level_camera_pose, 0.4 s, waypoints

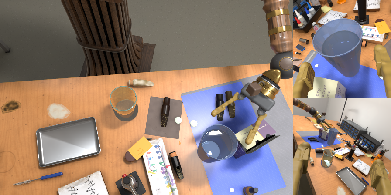R -412 516 489, 83 11 -54, -54 -5 -84, 100. L 227 728 199, -59 50 -64, -73 0 68, 100. Camera 1774, -1 93 36, 100 1 0
R397629372583511446446495416100 L557682300441550436427500568100

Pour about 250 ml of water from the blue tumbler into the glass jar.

R397629372583512446446494416100 L551690293441550437427500568100
